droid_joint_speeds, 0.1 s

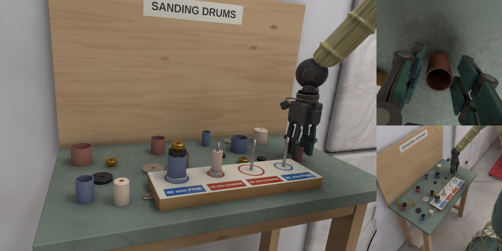R joints 154 47 -17 116 -61 -35 38, 540 -568 901, 0 0 -100, -40 -92 0, 43. Torso joints 672. Camera 198 245 1180, 69 -67 -27, -68 -73 5

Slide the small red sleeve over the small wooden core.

[0.01, 0.00, 0.00, 0.00, 0.01, -0.01, -0.01, 0.80, 0.000]
